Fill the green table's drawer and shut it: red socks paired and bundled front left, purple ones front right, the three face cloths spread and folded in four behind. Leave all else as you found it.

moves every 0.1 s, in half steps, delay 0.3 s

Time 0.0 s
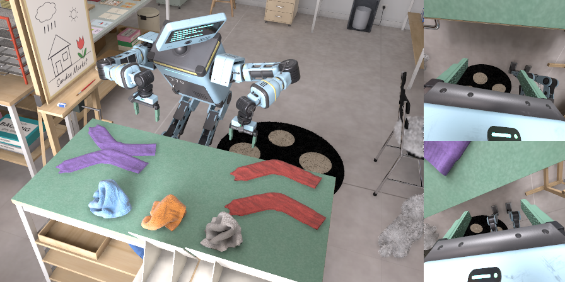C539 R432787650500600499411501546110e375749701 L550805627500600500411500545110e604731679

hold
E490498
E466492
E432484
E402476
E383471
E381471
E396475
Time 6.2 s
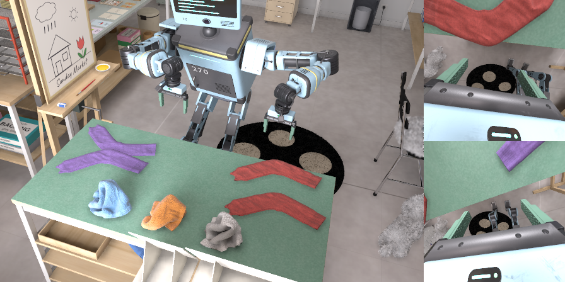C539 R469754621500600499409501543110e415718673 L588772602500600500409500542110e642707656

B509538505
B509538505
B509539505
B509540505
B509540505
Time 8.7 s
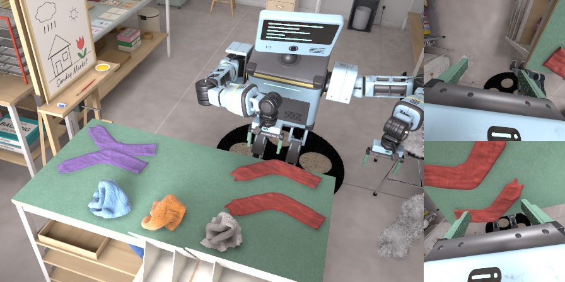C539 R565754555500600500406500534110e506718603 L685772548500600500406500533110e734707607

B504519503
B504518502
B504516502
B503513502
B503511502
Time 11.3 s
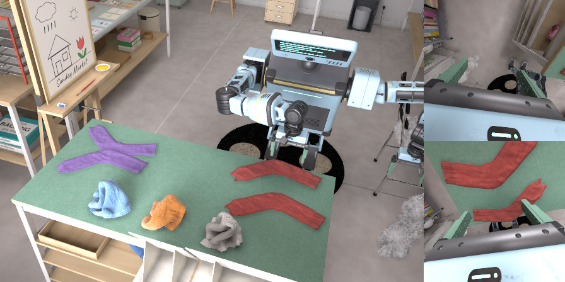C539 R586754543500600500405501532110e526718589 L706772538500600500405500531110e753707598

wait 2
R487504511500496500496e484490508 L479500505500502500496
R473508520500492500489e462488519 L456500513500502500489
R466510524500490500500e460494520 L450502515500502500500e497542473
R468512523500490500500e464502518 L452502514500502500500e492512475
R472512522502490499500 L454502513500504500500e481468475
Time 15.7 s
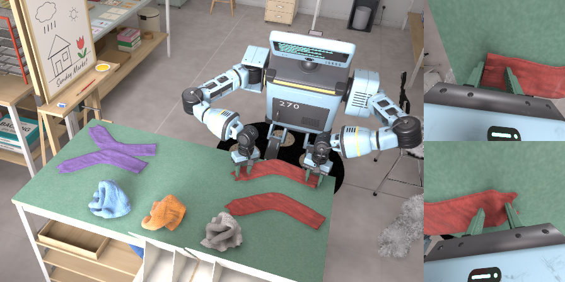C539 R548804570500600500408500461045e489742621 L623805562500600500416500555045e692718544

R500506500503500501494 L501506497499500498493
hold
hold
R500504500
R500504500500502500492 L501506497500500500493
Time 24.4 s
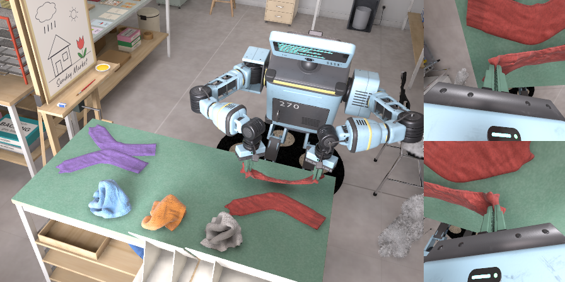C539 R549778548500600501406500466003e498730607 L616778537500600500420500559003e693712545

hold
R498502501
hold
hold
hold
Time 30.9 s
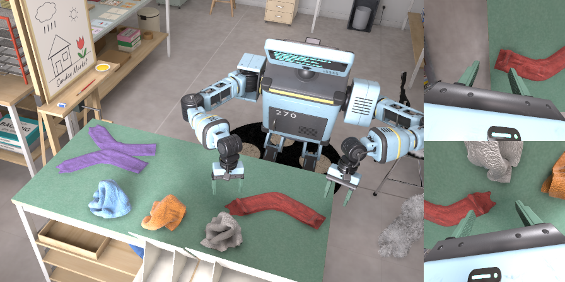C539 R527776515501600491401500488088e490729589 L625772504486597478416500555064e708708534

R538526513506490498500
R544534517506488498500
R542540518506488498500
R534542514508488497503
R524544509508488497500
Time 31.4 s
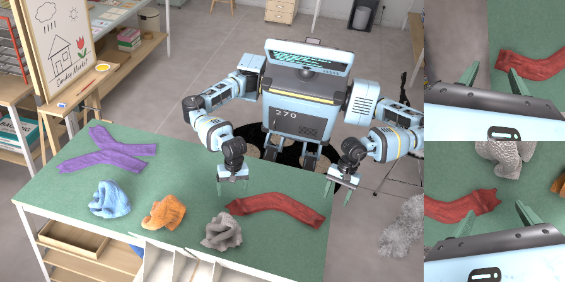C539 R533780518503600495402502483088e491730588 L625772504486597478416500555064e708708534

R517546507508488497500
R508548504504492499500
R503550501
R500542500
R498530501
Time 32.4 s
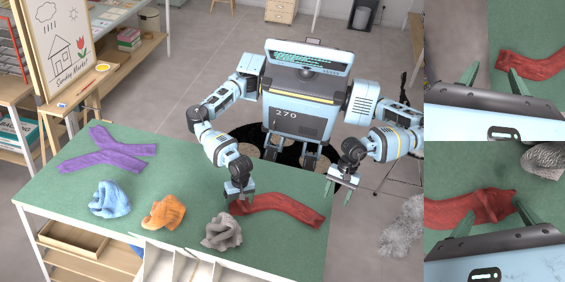C539 R540801521505600501404505471091e496741585 L625772504486597478416500555064e708708534

R500504500
R500506500
R500506500
R500506500
R500508500
R500508500
R500506500
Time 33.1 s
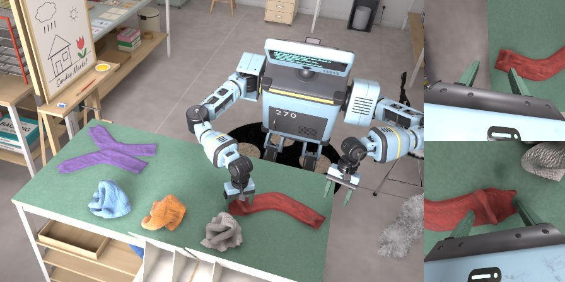C539 R540802521505600501404505471091e496741585 L625772504486597478416500555064e708708534

R500506500
R500508500
R503506501500500500492
R505504503
R508504504501500497486
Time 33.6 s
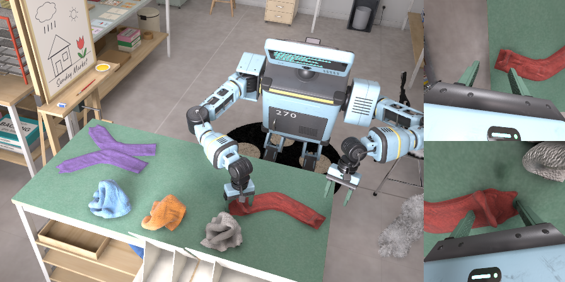C539 R540804521505600501404505471091e496742585 L625772504486597478416500555064e708708534

R509504503
R509504503500500500492
R509504503
R507504502502498499490
R508504504502500499490
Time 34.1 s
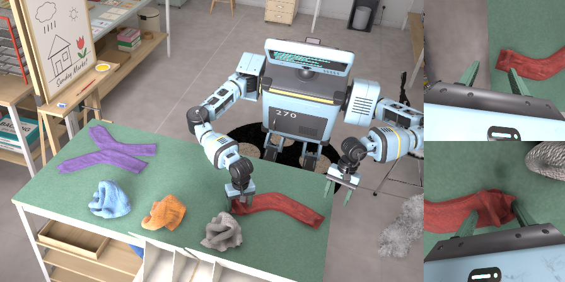C539 R542804521505600501404505472070e496743585 L625772504486597478416500555064e708708534

R508506504500500500493
R508506504
R507506502500500500492
R507506502
R505508503501500502493
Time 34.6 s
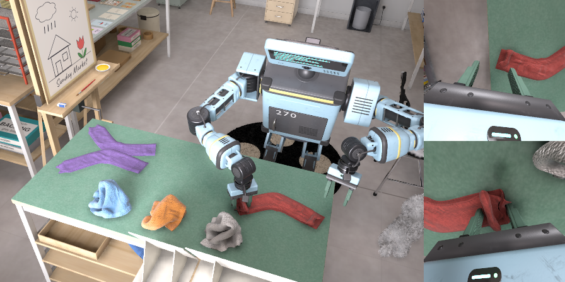C539 R544804522505600501404506471051e497743585 L625772504486597478416500555064e708708534

R508508504
R508506504501500502492
R509506503
R507508502500500500492
R508508504
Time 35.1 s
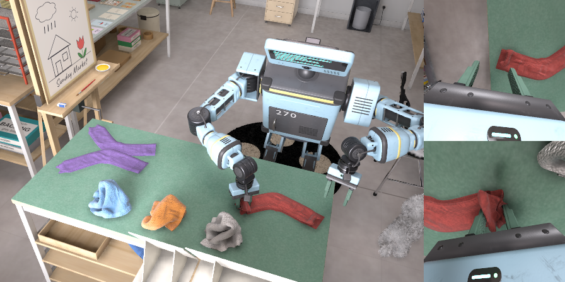C539 R546804522505600501404505471030e497743585 L625772504486597478416500555064e708708534

R506508504500500500493
R508508504
R505508503501500502493
R508506504
R508508504
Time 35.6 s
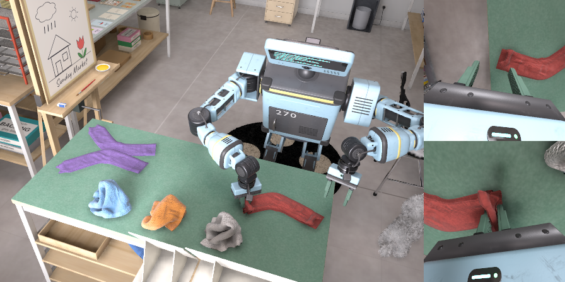C539 R548804523506600501404506471014e498743584 L625772504486597478416500555064e708708534

R508508504
R506506504
hold
hold
hold
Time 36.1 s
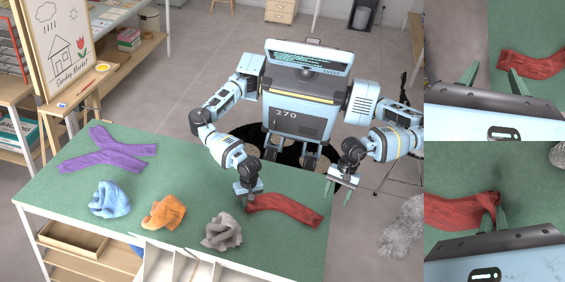C539 R549804523505600501404505471008e498743584 L625772504486597478416500555064e708708534

R505498503502502499500 L503500501
R510488505502504499500 L508500504
R515474506500504500500 L513500506502498499500
R519464506500506500500 L515498508
R521462506500508500500 L514498510502498499500
R523464505501508502500 L514498510
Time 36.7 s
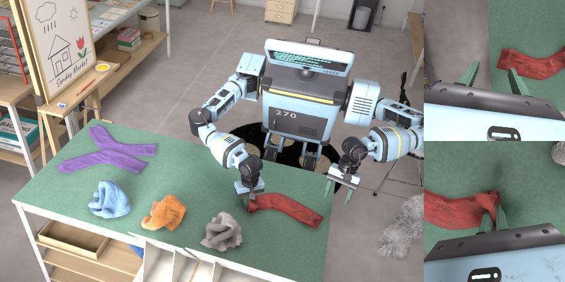C539 R551803524505600502404506473008e499743583 L626772504486597478416500555064e709708534

R525470504501510504500 L516498509501498497500
R527472504500512506500 L516498509
R529474505499514511500 L515500508502498499500
R532476506499514515500 L515500508
R534478506499516517500 L516500509502498499500
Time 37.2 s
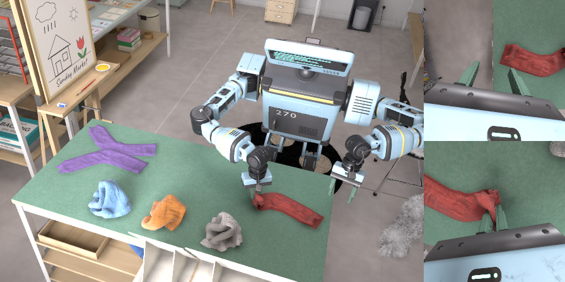C539 R557792526503600501402504481008e500739581 L631771507488597480415500553064e712708536

R534480506499516517500 L516498509502498499500
R534484501497516518500 L516498509502498499500
R536490501497516518500 L516498509502498499500
R538496500501516516500e551478475 L513498508502498499500
R537500498501516516500e558468472 L513498508501498497500
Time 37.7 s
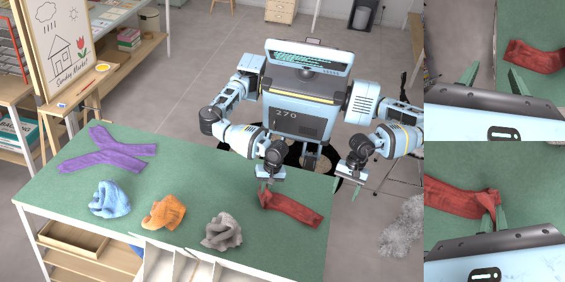C539 R565787527491600501401491494008e509734574 L634771509488597481414500552064e716708538

R539506497501516516500e563468475 L516500509501498497500
R541512497501514516500e568474477 L516500509502498499500
R539512496501514516500e568484482 L516498509502498499500
R532516496503514516500e566492484 L516500509502498499500
R525518494503514516500e562490490 L513498508502498499500
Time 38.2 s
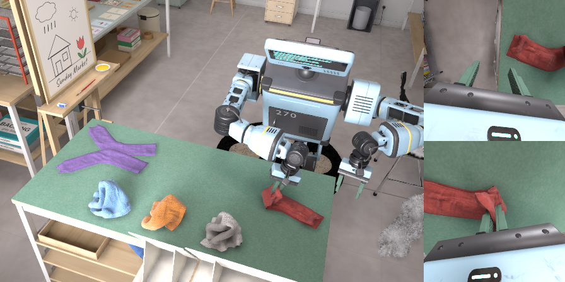C539 R577786527474596504404473510008e524727567 L639770512490598482413500550064e719708541

R518524496503510514500e554500492 L515498508502498499500
R511530496500508513500 L516498509502498499500
R508538499502506512500 L514500510
R506534500503504509500 L511498507502498499500
R502526499501504508500 L510500505
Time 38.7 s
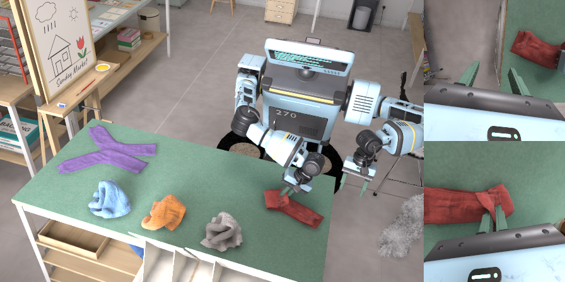C539 R584791526462592510410460520008e542725563 L643770514491598483412500548064e723709543

R500514500 L505500503
R500504500
hold
hold
R503500497500500500504
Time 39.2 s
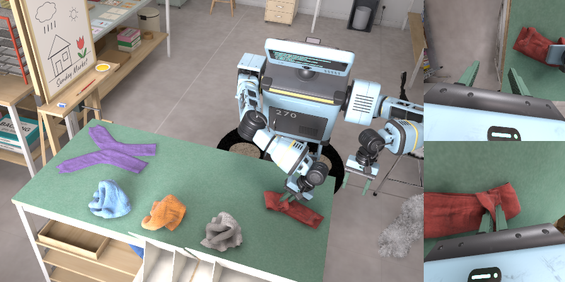C539 R586798526454588513415453523008e550730563 L646770516491598485412500547064e725709545

R507498496500500500526
R517496494
R522494490
R517494494e513516502
R506498498e497530503
Re491534505
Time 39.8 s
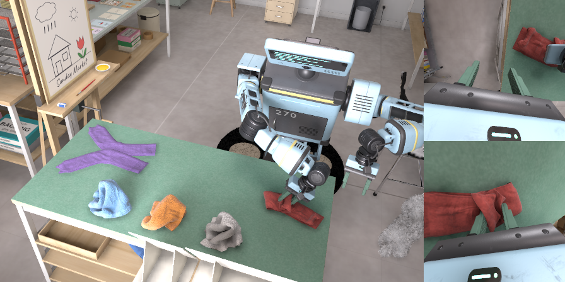C539 R587798525455588512415453523034e552730563 L646770516491598485412500547064e725709545

Re495532504
R509490497499500498506e503522503
R523474494e519502500
R520478496
R508492497
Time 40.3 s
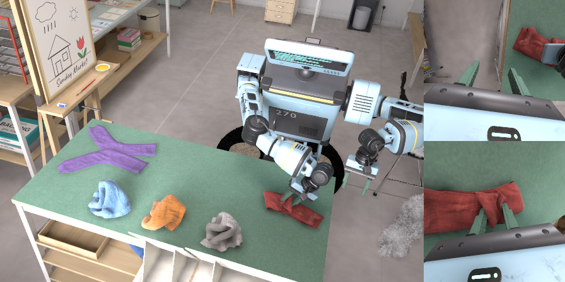C539 R589797524455588513415453523034e553737563 L646769516491598485412500547064e725710545

hold
hold
hold
hold
hold
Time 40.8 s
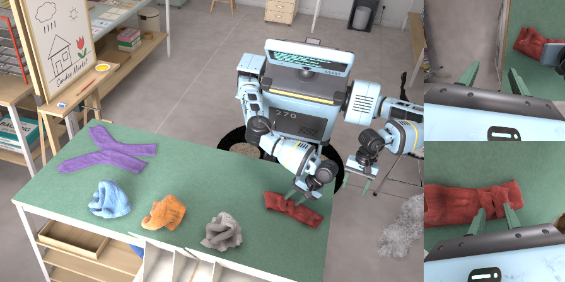C539 R593794523455589513414454523040e556737564 L646770516491598485412500547064e725710545

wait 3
R495488504498500494522e478484497
R489474506496500487513e452468495
R482460508495500479500e428454499
R477454514494500475495e415444503
R472460518494500477500e415444510
R465474520496500482500e422460513
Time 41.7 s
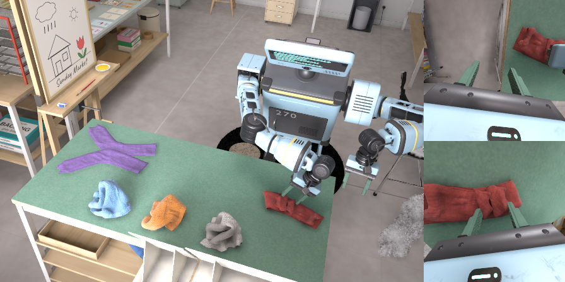C539 R591790524462592510411460524053e551733563 L646770516491598485412500547064e725710545

R461482522498500488500e430474517
R457486523499500492503e438490517
R453486524499500492500e436492522
R450488527500498494500e436498523
R449488530500498494500e436496528
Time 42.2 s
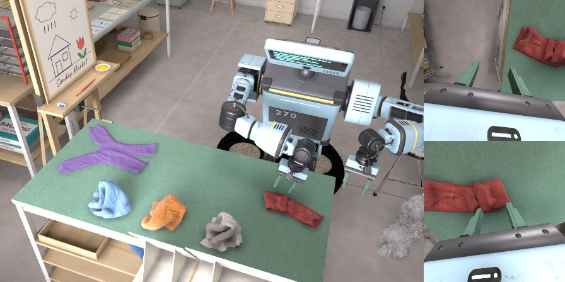C539 R583782528477597506406476525051e529721566 L646770516491598485412500547064e725710545

R448492532500500494503
R445488531498500494500
R442492534498500494500
R439492537500498494500
R435492539500498494504
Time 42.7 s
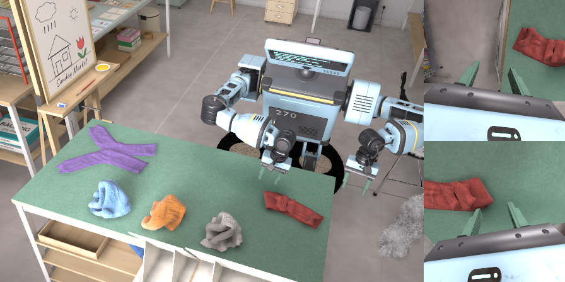C539 R569778536484599504405483525057e511720573 L646769516491598485412500547064e725709545

R433494539500500494500
R430496542500500494500
R427496546499500492500
R425496546497500492503e437500584
R423496547498498494500e443500589
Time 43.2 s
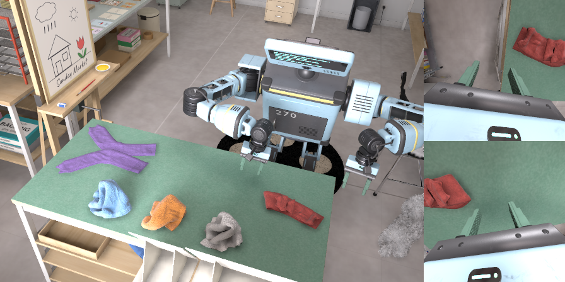C539 R551776546490599502403489524061e492720587 L646770516491598485412500547064e725710545

R420496550500498494500e446504598
R416498551500500494500e456504601
R416498551498500494500
R430500542498500494500
R451500531501500496503
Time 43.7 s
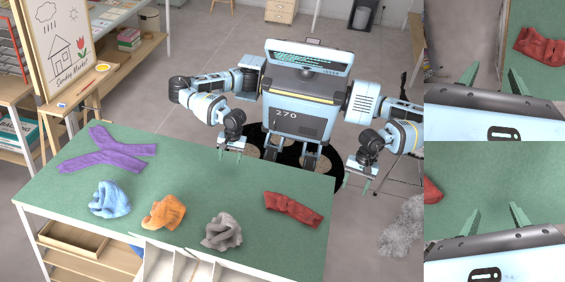C539 R530775559496600501403496523064e475721612 L646770516491598485412500547064e725710545

R473500515
hold
R500500500
hold
hold
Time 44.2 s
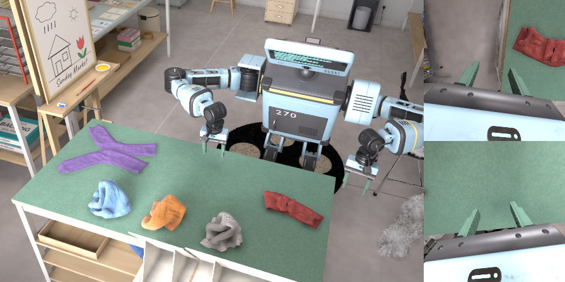C539 R513775569501600500403501523067e468723633 L646770516491598485412500547064e725709545

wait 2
L502500499
L506500498499498498500
L511498496499496498500
L515496493500494500500
L520496491500492500500
L525496492500490500500
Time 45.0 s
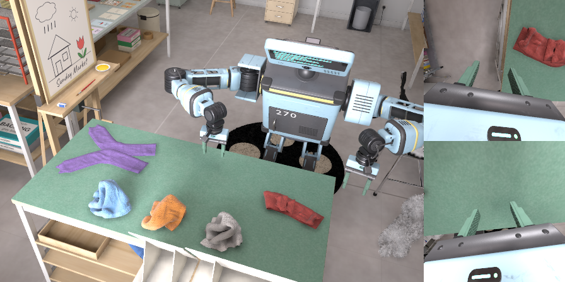C539 R513775569500600500403500523067e468723632 L646770516492598485412500547064e725709545

L527494491498488501500e516496518
L530494490498486501500e518488521
L534494489500486500500e517496520
L537494490501484502500e520502523
L541496490501482502500e522498527
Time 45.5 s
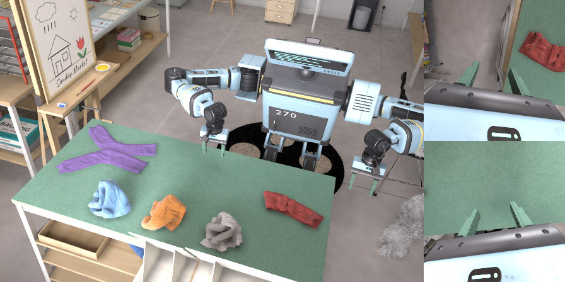C539 R513775569500600500403500523067e468723632 L652768513493598483408500539064e729710549

L541496490501480502500e524500528
L542494492499480504500e525508530
L544498494502480506500e525510532
L544500494503478508500e526512533
L543502496503478508500e523516532
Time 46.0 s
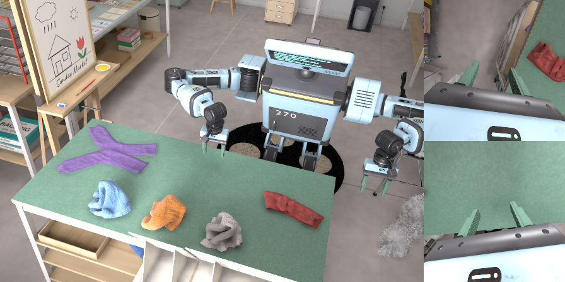C539 R513775569500600500403500523067e468723632 L661767511495598482403499525064e735709556

L540504499503478509500e524520534
L536506501504478511500e524526534
L532510500504478513500e518530530
L528514501506478513500e518536528
L520516504507480515500e515542525
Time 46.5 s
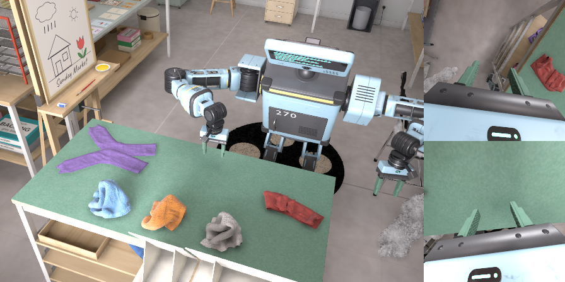C539 R513775569500600500403500523067e468723632 L674767509492598483400493505064e742713565

L513520506508480518500e512548523
L504522505508482518500
L495524504509484520500
L484524503510488522500
L474524504510490522500e492578501
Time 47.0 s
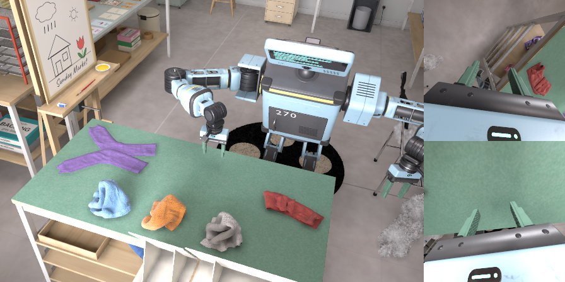C539 R513775569500600500403500523067e468723632 L681771510480597486404478481064e747724573

L463524504510492522500e482598491
L440526503513494527500e475604481
L418528502514498529500e467594471
L414518501513502525500e463574466
L419510504511504521500e463556466
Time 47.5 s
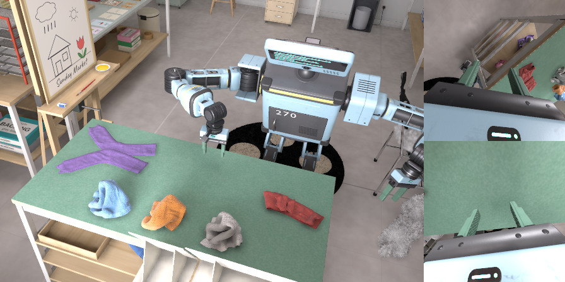C539 R513775569500600500403500523067e468723632 L679776511465593490413464468064e747736575

L418504506511508520500e463544464
L413500506510510518500e456542458
L413496506509512514500e451534453
L411494513508516510500e447526450
L412490515506518506500e447518448
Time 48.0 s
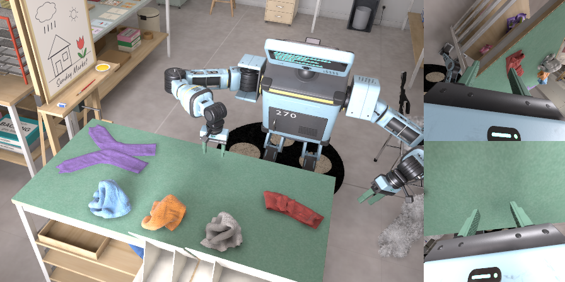C539 R513775569500600500403500523067e468723632 L657781512445583502422449464064e737755566

L417490517505518503500e444510447
L422486518504520499500e442502448
L425484521503520497500e440492446
L427484522502520493500e440486446
L432484525499520492500e440480448
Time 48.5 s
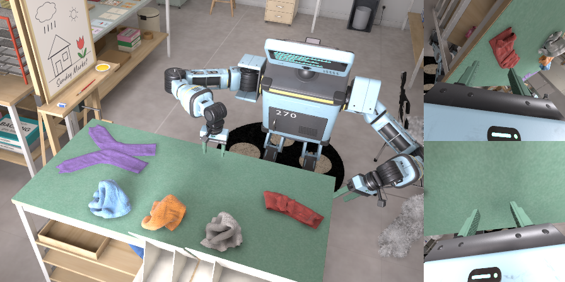C539 R513775569500600500403500523067e468723632 L635780515439578515422445470064e722761552

L437482525497522491500e442472452
L442482523494520487500e440466455
L448484522491518486500e442462458
L454486522490518484500e443458462
L460486520490516484500e445452468
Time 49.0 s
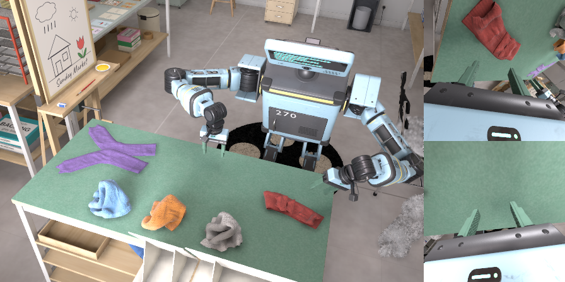C539 R513775569500600500403500523067e468723632 L615776521448581528414450485064e705757537

L466488518490516482500e448450471
L470488516487514481500e449448475
L475490513487512481500e453450480
L480488509486510484500e457450485
L485490507486510484500e460452488
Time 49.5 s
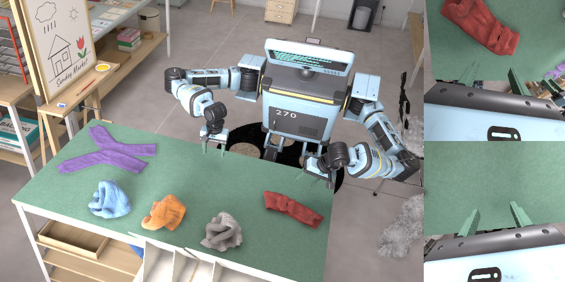C539 R513775569500600500403500523067e468723632 L601771527468591528407465506064e690745527

L489490504485508482500e465450491
L490492501486506484500e462452494
L494492500487504485500e472456497
L496492499487504485500e474460498
L497492497487504485500e470462499
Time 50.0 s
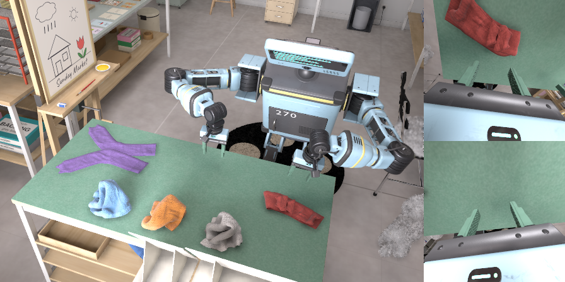C539 R513775569500600500403500523067e468723632 L596768529487598518403483519064e678731523

L499492496487502487500e477466501
L501492496488502489500e480468503
L501494496491502491500e486472503
L501496496493502492500
L499494496494500496500
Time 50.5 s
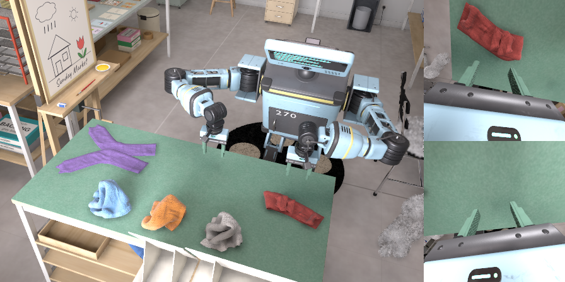C539 R513775569500600500403500523067e468723632 L595766529501600506403500523064e670720523

L499496498494500496500e492482503
L501498497
hold
hold
hold
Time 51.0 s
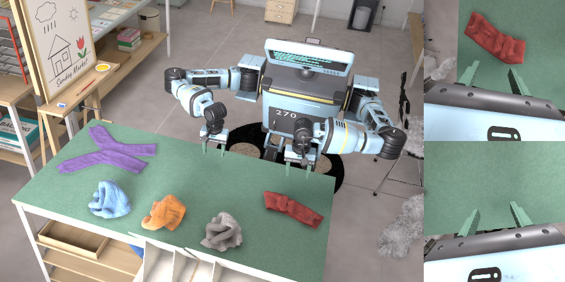C539 R513775569500600500403500523067e468723632 L595765528507600499403507524064e667714523

L482506504499498498500
L465514510
L448526515499496496500
L438534517498494494497
L440538516498494494500
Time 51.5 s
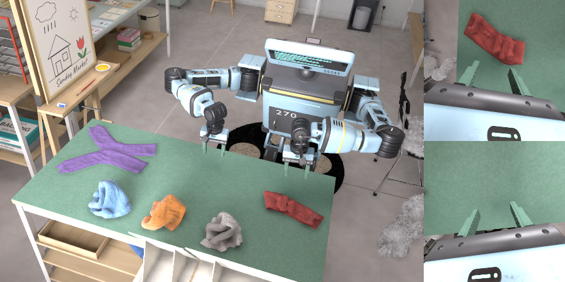C539 R513775569500600500403500523067e468723632 L593766528509600498403509524064e665714524

L448542513499494496500
L455546511499494496500
L463548510499494496496e454520513
L473552509499494496500e464520512
L481554506499494496500
